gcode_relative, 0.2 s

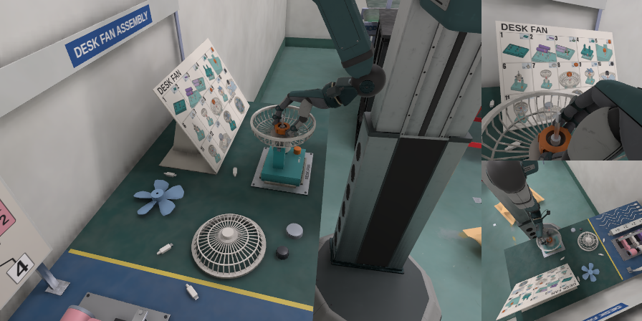R 20 -375 154, 33 -50 -80, -71 -69 13, 35, tips 15 21 124, 21 70 126, 4 72 125. Base. Camera 728 -350 608, -76 -16 -63, -17 98 -4

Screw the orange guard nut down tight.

G91 G1 X0.0 Y0.0 Z0.0 A0.0 B0.0 C0.0 S34.7
M100 (thumb) -1.4 -13.7 2.3
M100 (index) 0.6 8.1 1.5
M100 (middle) -0.6 7.1 1.3
